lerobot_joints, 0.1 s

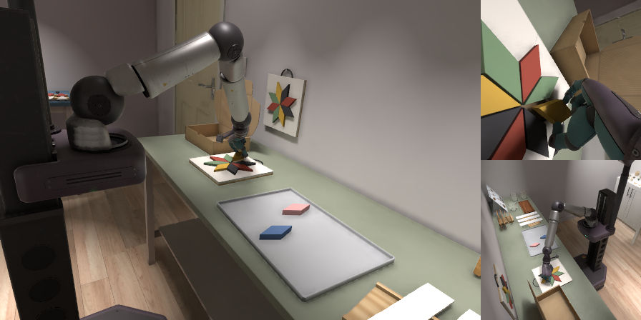R joints 7 64 31 84 40 9 -134, 645 229 40, 46 -5 -88, 4 100 -3, 23, tips 17 20 107, 17 72 107, 6 45 63, -10 43 55, -22 42 50. Torso joints 715. Base. Camera -48 -748 465, 54 76 -35, 83 -55 8
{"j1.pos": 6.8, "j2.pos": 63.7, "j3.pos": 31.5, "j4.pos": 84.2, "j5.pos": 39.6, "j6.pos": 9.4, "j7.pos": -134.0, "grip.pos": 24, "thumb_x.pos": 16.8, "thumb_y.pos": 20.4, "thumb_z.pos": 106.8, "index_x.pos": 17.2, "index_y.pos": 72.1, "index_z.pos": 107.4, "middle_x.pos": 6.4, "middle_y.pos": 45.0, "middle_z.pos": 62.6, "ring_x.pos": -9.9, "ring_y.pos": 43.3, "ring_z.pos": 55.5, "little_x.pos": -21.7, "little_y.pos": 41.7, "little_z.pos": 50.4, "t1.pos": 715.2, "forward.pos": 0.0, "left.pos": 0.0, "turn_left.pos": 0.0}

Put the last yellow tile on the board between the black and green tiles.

{"j1.pos": 5.0, "j2.pos": 63.3, "j3.pos": 29.2, "j4.pos": 83.6, "j5.pos": 39.8, "j6.pos": 10.3, "j7.pos": -132.5, "grip.pos": 8, "thumb_x.pos": 17.3, "thumb_y.pos": 32.3, "thumb_z.pos": 103.3, "index_x.pos": 18.7, "index_y.pos": 60.4, "index_z.pos": 103.2, "middle_x.pos": 6.4, "middle_y.pos": 45.1, "middle_z.pos": 62.5, "ring_x.pos": -10.0, "ring_y.pos": 43.5, "ring_z.pos": 55.3, "little_x.pos": -21.3, "little_y.pos": 41.7, "little_z.pos": 50.5, "t1.pos": 715.2, "forward.pos": 0.0, "left.pos": 0.0, "turn_left.pos": 0.0}
